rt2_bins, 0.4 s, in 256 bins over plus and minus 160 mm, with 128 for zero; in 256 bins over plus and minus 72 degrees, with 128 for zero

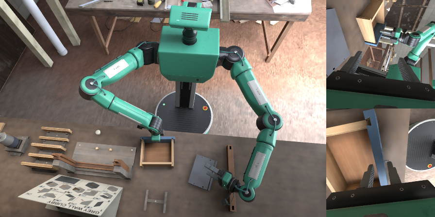R 491 -144 84, 0 -2 -100, -99 -12 0, 32. L 668 160 183, -48 -83 -30, -18 -24 95, 86. Base. Camera 899 13 1269, -46 -11 -88, -13 99 -5

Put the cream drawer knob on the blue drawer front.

0 126 86 168 128 128 135 108 93 70 111 148 97 114 138 128 128 128
